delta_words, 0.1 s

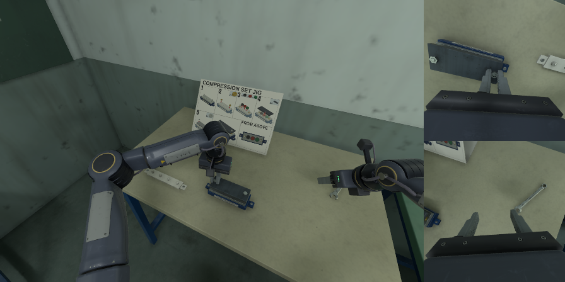R 397 490 369, -2 83 56, 100 0 4, 68. L 12 577 439, 0 100 0, -96 0 28, 13. Base. Camera 646, 0 65 76, 100 0 0

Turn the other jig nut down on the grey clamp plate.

R right 0 L away 1 cw 18 open 15 B500500500
